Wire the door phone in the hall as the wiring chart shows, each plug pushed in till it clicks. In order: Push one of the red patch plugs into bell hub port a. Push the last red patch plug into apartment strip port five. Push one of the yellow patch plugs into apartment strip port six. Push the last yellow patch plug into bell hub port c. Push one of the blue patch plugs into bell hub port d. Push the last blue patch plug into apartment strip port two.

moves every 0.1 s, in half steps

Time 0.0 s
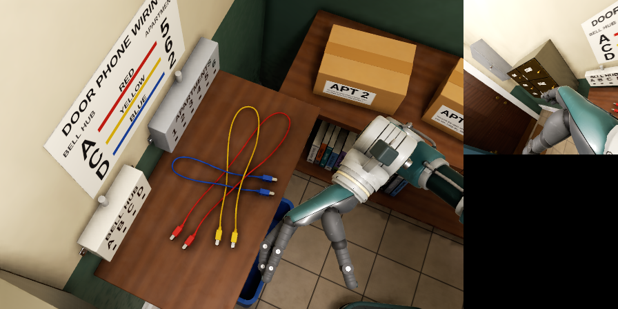C567 R523665273493526404401511510096t515488623i521606624m504606625r487607622l472604602e584718349

R503498497
R503496497
R503486497e502488501
R501472496e502474501
R501456496e502460501
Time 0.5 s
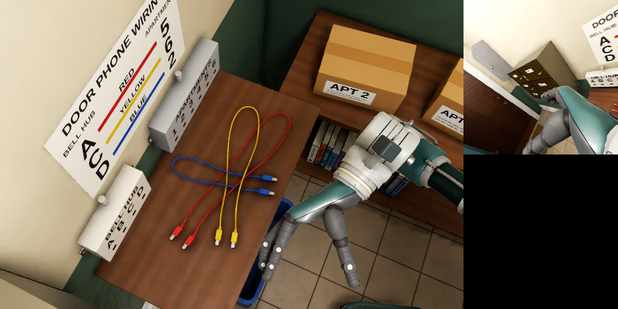C567 R523661273494526404401511510096t515488623i521606624m504606625r487607622l472604602e584716349

R503448497e498452499
R503444497e497450501
R503450497e499454502
R501458496e502460501
R501460496e504462499
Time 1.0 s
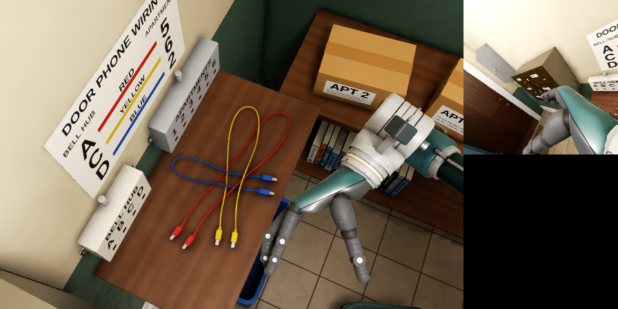C567 R523648273494526404401511510096t515488623i521606624m504606625r487607622l472604602e583703349

R501456496e502458501
R503456497e504460501
R503458497e504460501
R503456497e504460501
R503456497e502460501
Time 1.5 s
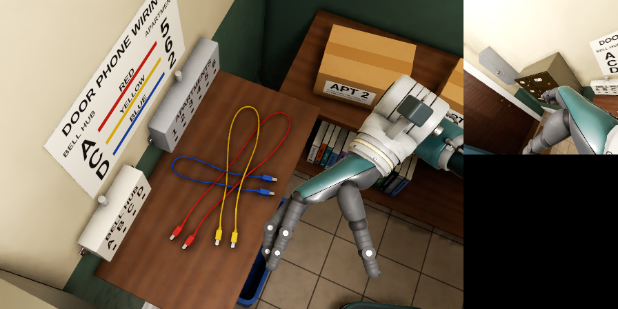C567 R523637273494526404401511510096t515488623i521606624m504606625r487607622l472604602e583692349

R503458497e504462501
R501460496e504462501
R501462496e506464502
R503472497e510472501
R503486497e510486501
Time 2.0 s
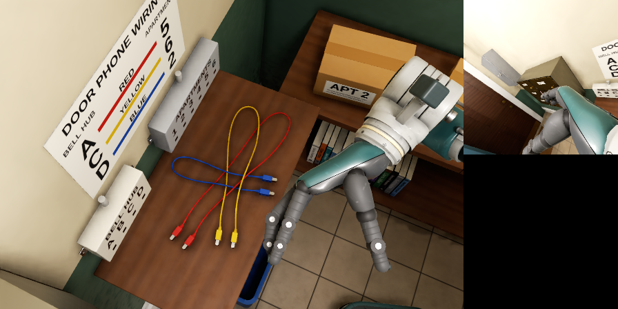C567 R523629273494526404401511510096t515488623i521606624m504606625r487607622l472604602e583683349

hold
hold
hold
hold
hold
B504496500
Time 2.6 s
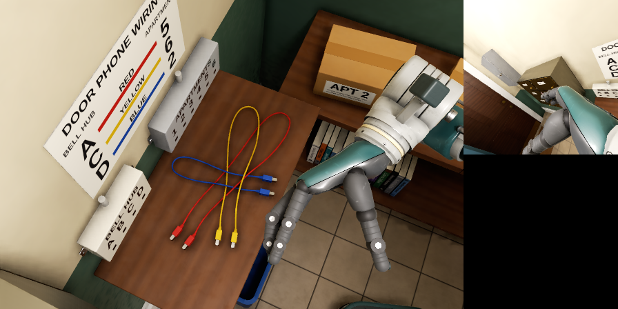C567 R523628273494526404401511510096t515488623i521606624m504606625r487607622l472604602e584682349

B511487499
B520476498
B529467498
B535460497
B539456497
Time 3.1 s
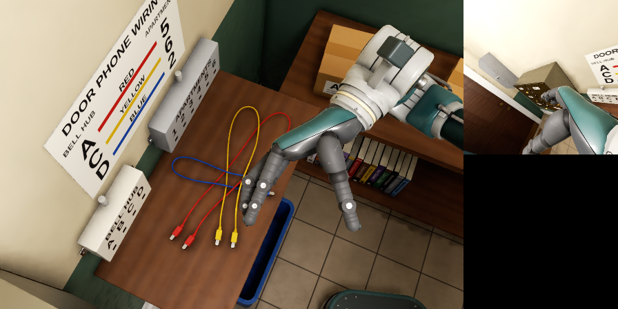C567 R514628287493526404401511510096t515488623i521606624m504606625r487607622l472604602e575682363

B541454497
B540454497
B537457497
B533462498
B527470498
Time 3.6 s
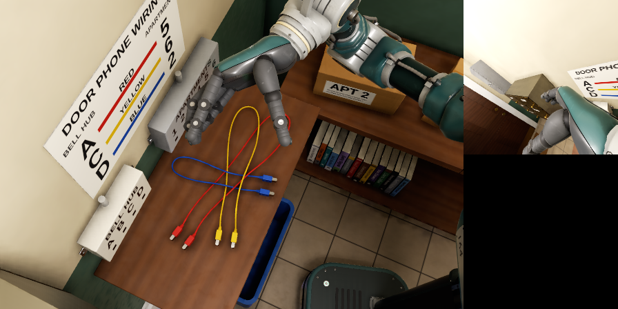C567 R497629313492526404401511511096t515488623i521606624m504606625r487607622l472604602e559682388

B519479499
B509489499
hold
hold
hold
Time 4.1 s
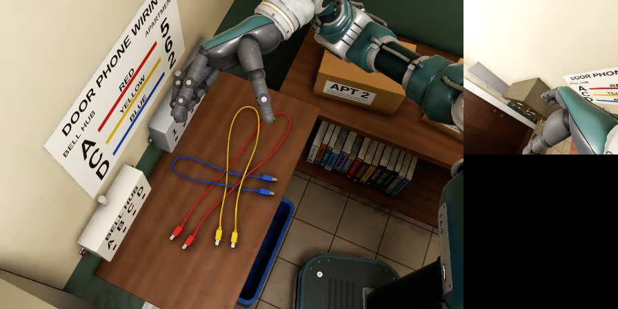C567 R494628319492527404401511511096t515488623i521606624m504606625r487607622l472604602e555682394

hold
hold
hold
hold
hold
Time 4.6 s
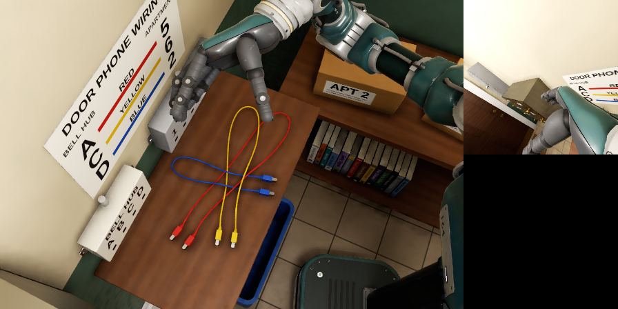C567 R493628320492526404401511512096t515488623i521606624m504606625r487607622l472604602e555682394

R504498495
Ri499500500m500491500r500498500
Ri497500500m500470494r500475500l501490505
Ri495500500m501447474r501445484l504460505
Ri495500500m502448453r502440459l507437484
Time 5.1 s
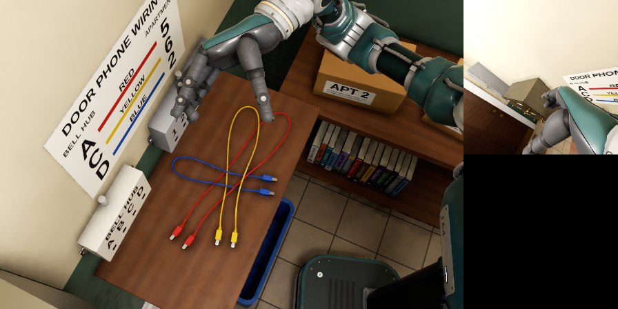C567 R493628320492526404401511512088t515488623i518606624m504575619r488580621l473591608e555682394

Rm502468456r503460446l506447458
Rr501486460l503474456
Rm501499492r501498482l501496471
Rm500500498
hold
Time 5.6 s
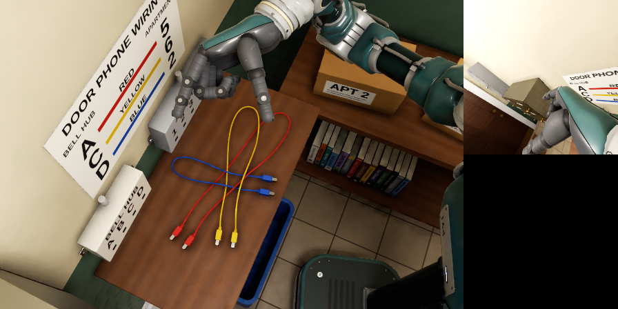C567 R493628320492526404401511512072t515488623i515605624m506544575r490540567l479539562e555682394

R501500496t500502501i500494502r500500499l500501498
R499514497494500494500t500507502i500487502
R494534498486502485500t500512501i500484501
R488552498474504470500t500513501i500488500
R485560499465504459500t500510500i500491499
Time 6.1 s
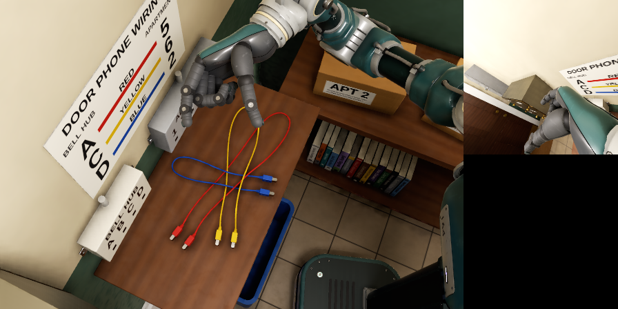C567 R491634320493518402403523511054t515498625i515589625m506544575r490540566l478539560e559687394

R482566503456506450500i500489500
R482568505451506444500t500503498i500488500
R482568505448508441500t500508499i500488500
R482564503446508440500t500511500i500488500
R484562503448508441500t500512500i500495500e535552476
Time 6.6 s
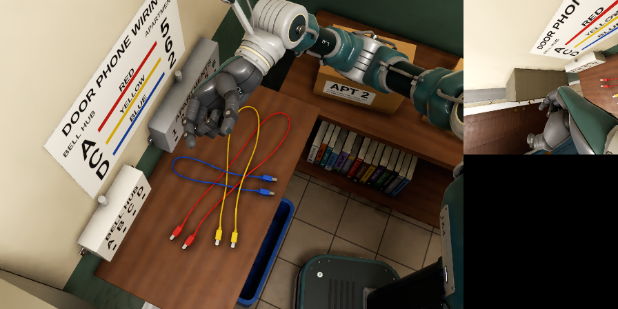C567 R486650321486479403426568496034t515510624i515573625m506544575r490540566l478539560e568700390

R484562503448508441500t500511500i500495500
R484560503446510440500t500510500i500497500
R484560503446510440500t500506500i500499500
R486558504447508443500t501506499i501490498m500500499r500500499l500500499
R487558502447508443500t499500500i500499500m500500499r500501500l501500500
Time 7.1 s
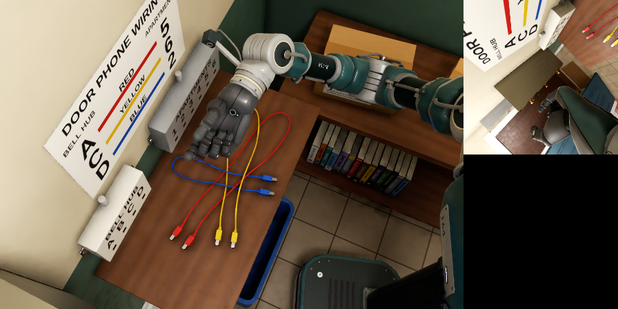C567 R481665324459451423467587462018t515523624i516567625m506544574r490540566l478539559e577711384

R487556502445510442500t500501500m500499500
R487554502445510442500t501512498i501491498m500500499r500500499l500500499
R487554502445508444500t500501500i499502500m500500501r500500501l500499500e528530467
R487554500445508444500t500503500i500499500r500499500
R486554498442508445500t499496501i498507501m500500501r500500501l500500501
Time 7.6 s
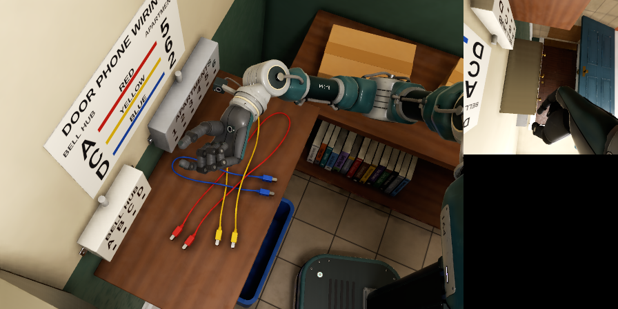C567 R476679326427450454503565424011t515528624i516564625m506544574r490540566l479539559e584719376

R488552498442508445500i499503501
R488552498442508445500
R488552498442506445500
R488552498442506447500
R488550498442506447500
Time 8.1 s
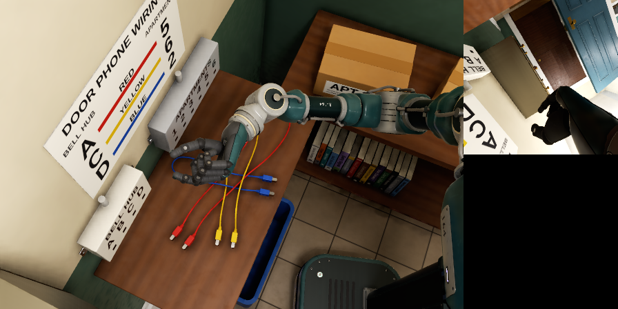C567 R471694328405475480517513402014t515526624i515567626m506544575r490540566l478539560e590723371

R487550496440508447500
R487550496439508448500e509512484
R489550496439508448500e509510484
R489548496438508450500e507506492
R489548494438508450500e504500501
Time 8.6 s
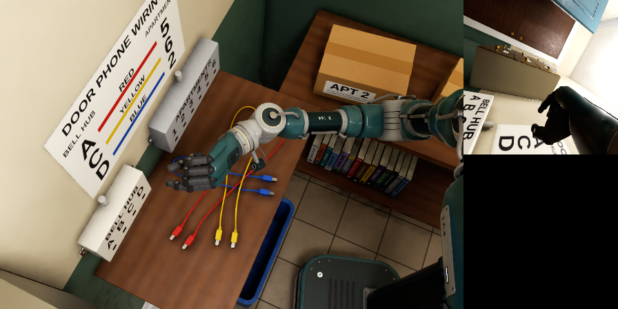C567 R467708328401513491503456410014t515526624i515567626m506544575r490540566l478539560e592725368

R489550494438510450500e501496509
R489550496440512451500
R491550495440512451500
R491552495440514451500
R490552497443518450500
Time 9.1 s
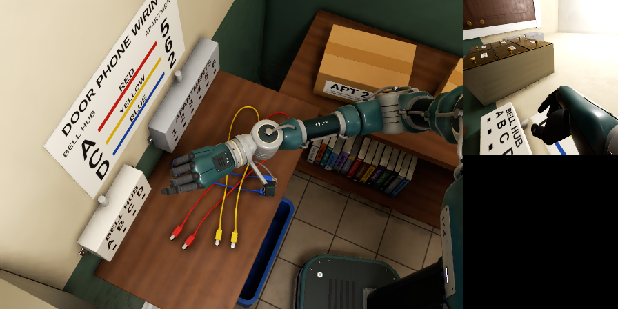C567 R465723327414548484467422447014t515526624i515567626m506544575r490540566l478539560e591722374

R494554500445522448500
R496558505450526448500
R497560503454530447500
R496560501457530446500
R496558492454528447500
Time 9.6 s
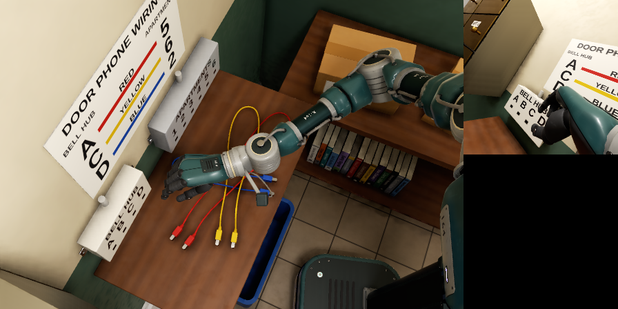C567 R464739327437573474425434494014t515526624i515567626m506544575r490540566l478539560e579708387

R496558486447528451500
R495558482444532454500
R495560484445536457500
R495560484450538460500e480524466
R494562485457536463500
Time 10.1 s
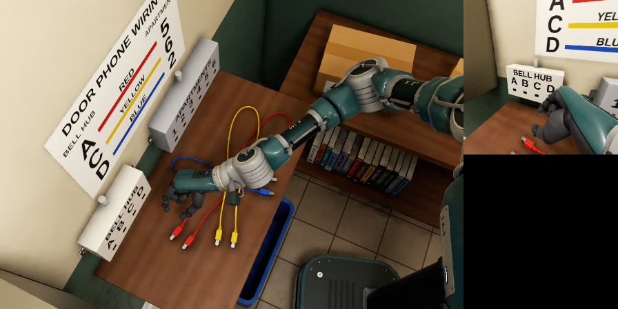C567 R463755323457577452412477541014t515526624i515567626m506544575r490540566l478539560e573712382

R494558487468530470500
R493554489480522479500
R496540492489514488500
R499526497
R503512499
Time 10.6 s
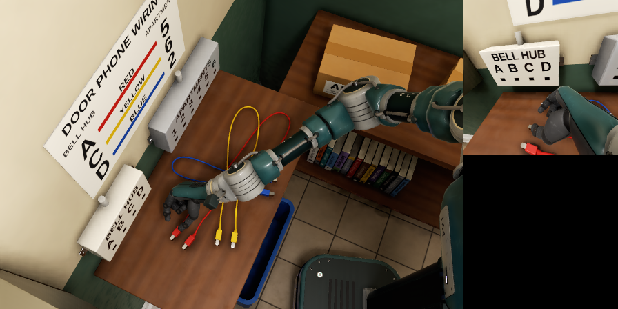C567 R462767321461574446419500558014t515526624i515567626m506544575r490540566l478539560e571717374

hold
hold
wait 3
R501498496
R502496494
hold
